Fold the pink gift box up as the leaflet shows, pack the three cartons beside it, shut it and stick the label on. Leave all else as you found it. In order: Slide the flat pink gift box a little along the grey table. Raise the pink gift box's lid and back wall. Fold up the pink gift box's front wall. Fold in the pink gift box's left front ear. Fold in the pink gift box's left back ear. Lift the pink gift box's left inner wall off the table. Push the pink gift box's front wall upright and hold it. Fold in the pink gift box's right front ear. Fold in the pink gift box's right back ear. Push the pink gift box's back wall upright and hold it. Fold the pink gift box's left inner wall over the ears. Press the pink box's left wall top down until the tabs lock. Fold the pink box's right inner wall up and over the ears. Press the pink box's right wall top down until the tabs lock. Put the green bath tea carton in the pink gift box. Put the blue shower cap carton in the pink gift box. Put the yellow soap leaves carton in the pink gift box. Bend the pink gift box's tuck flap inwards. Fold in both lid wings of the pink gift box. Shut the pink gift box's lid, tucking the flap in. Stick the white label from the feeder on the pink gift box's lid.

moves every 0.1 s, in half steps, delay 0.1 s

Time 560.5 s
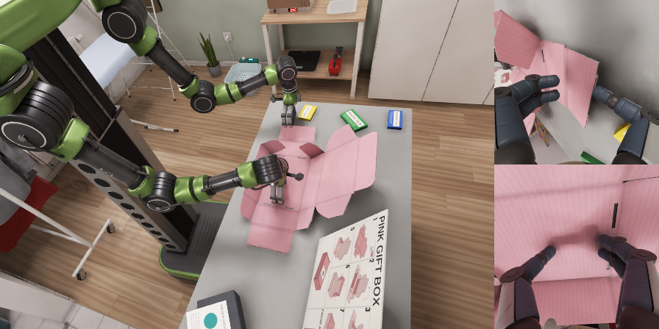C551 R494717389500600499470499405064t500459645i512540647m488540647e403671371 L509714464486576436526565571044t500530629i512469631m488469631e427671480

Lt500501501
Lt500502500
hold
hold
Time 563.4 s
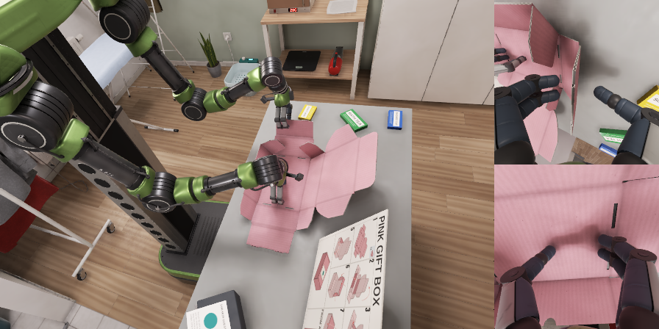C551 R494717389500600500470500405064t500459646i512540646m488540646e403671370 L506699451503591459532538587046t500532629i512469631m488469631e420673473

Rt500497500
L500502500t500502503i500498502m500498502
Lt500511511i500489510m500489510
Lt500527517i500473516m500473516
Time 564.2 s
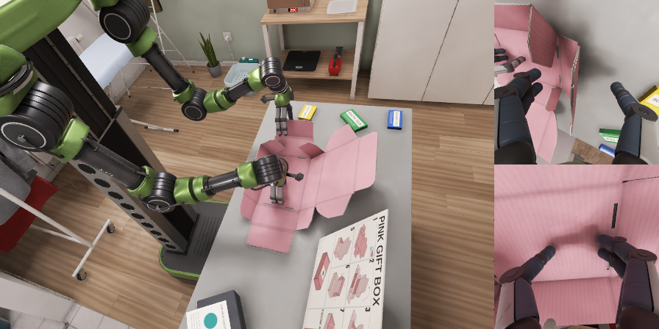C551 R494717389500600500470500405064t500459645i512540646m488540646e403671371 L506699452503591460532538587114t500567647i512436647m488436647e420673473

Rm500493501
hold
Rt500497501 L501486494505512496500t500499500i500499500m500500501
L497458485510534485500i500501500m500501500
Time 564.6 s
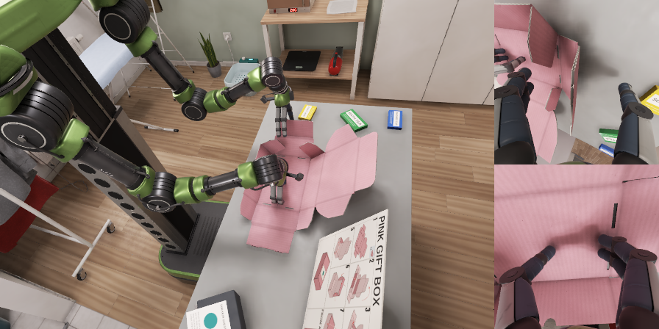C551 R494717389500600499470499405064t500459645i512540646m488540646e403671371 L506699452503591460532538587126t500575646i512426646m488426646e420673473

L493434474517556475500t500498501i500502501m500502501
L487426468521568473500t500495502i500506502m500505501
L484432462523574474500t500499500i500502500m500501500
L479442458518576478500t500493502i500506502m500505502
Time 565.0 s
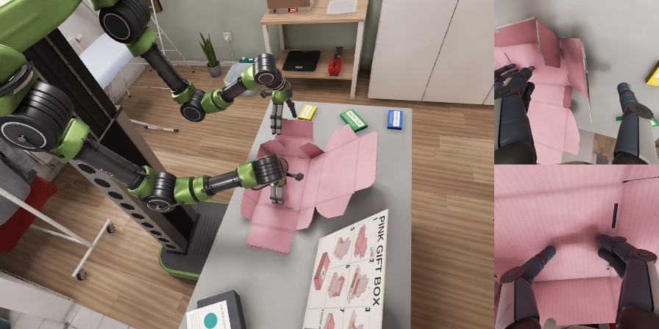C551 R494717389500600500470500405064t500459645i512540647m488540647e403671371 L505691448503594466557526578126t500572647i512428647m488428647e419674471

L475458449516578483500t500501499i500499499m500499499
L470478441510578489500t500494501i500504501m500505501
L463500433506578497500t500502498i500500499m500500499
Rm500492500 L458520430504578502500t500498500i500502500m500502500
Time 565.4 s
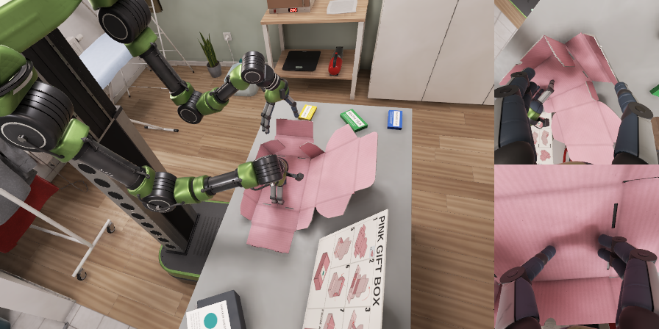C551 R494717389500600500470500405064t500459646i512540647m488540647e403671371 L501682440501597475588511546121t500569647i512431648m488431648e417674469

L454534428499576506500t500491502i500507502m500507502
L453548430496570507500t500499500i500500499m500500499
L456558434494562508500t500494501i500505501m500505501
L459568440493554505500t500504499i500497499m500496499
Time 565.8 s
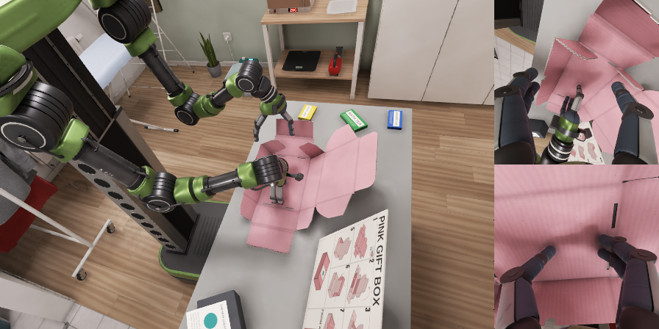C551 R494717389500600500470500405064t500459646i512540647m488540647e403671370 L493687429488597479599512503110t500563648i512436649m488436649e414675469

L464576452493544505500t500493501i500505501m500505501
L472586463497532505500t500504498i500498499m500498499
L483590476502520505500t500497500i500502500m500503500
L496588486507512508500t500491501i500507501m500507501
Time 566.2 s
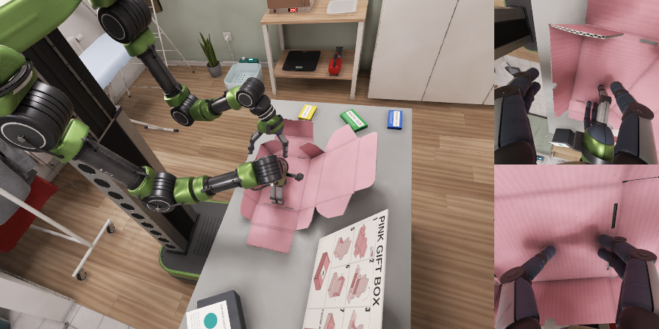C551 R494717389500600500470500405064t500459646i512540647m488540647e403671370 L486699420479596481596515475107t500562648i512437648m488437648e409676470

Rt500498500 L504570493509506509500t500503499i500497499m500497499
L508540497506502510500t500496500i500503500m500502500
L511516497504500509500t500505497i500497498m500497498
Rt500498501 L513502498502498510500t500500498i500501498m500501498
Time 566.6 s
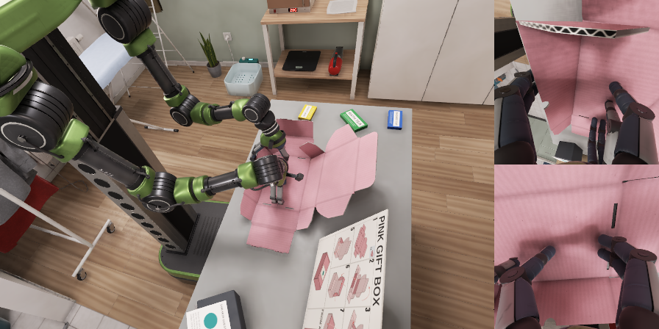C551 R494717389500600500470500405064t500459645i512540646m488540646e403671371 L485712418474595486593521470107t500561647i512438648m488437648e410676469

L513500498502498510500t500500499i500501499m500501499
L513498498503500508500t500498499i500504499m500503499
Rm500493501 L511498497503500511500t500495500i500505500m500505500
L514496496504500518500i500505500m500499500
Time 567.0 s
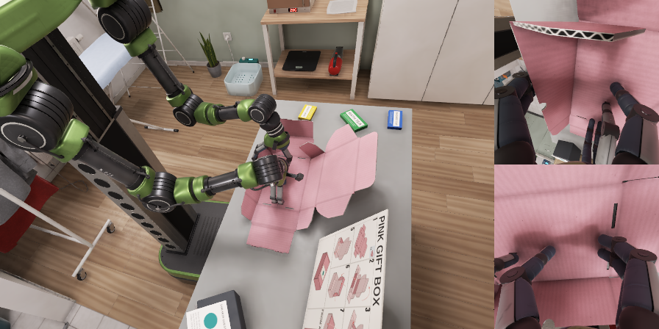C551 R494717389500600500470500405064t500459646i512540646m488540646e403671371 L487712417468594487592527471104t500560646i512440647m488438647e414675467

L516494495504498522500t500495500i500506500m500498500
Ri500506501 L518492496506498528500t500499500i500502500m500502500
L518492496506498528500t500493501i500506501m500509501
Rm500493500 L518494496504498527500t500484500i500512501m500516501
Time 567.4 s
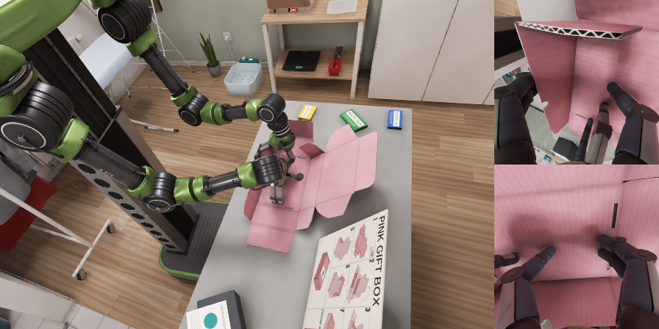C551 R494717389500600500470500405064t500459646i512540647m488540647e403671370 L489711417458590489588538473096t500555645i512445646m488439647e421672464

Rt500498500 L516498495503498524500t500483500i500513501m500515501
L515500497504498522500t500480499i500515501m500516501
L513500498504498518500t500489499i500509500m500510500
Lt500509500i500497499m500500499
